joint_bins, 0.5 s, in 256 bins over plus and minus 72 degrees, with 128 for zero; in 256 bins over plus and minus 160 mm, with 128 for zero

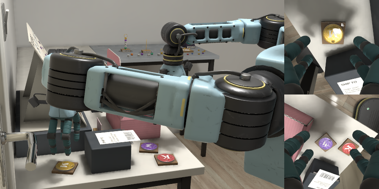R joints 101 33 -99 91 -81 88 55, 504 -124 132, 0 -1 -100, -100 -3 0, 68, tips 19 -43 131, 19 42 131, -19 42 131, -19 -42 131. L joints 95 31 -102 67 -82 83 -16, 585 207 80, -1 0 -100, 64 -77 -1, 68, tips 19 43 131, 19 -42 131, -19 -42 131, -19 42 131. Torso joints 631. Base. Camera -187 710 508, 67 -68 -30, -71 -71 3

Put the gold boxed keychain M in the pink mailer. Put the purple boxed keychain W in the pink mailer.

118 114 127 117 121 121 81 159 128 128 128 128 128 128 128 128 128 128 128 128 128 128 128 127 128 128 128 160 128 128 128 128 128 128 128 128 128 128 128 128 128 128 128 128
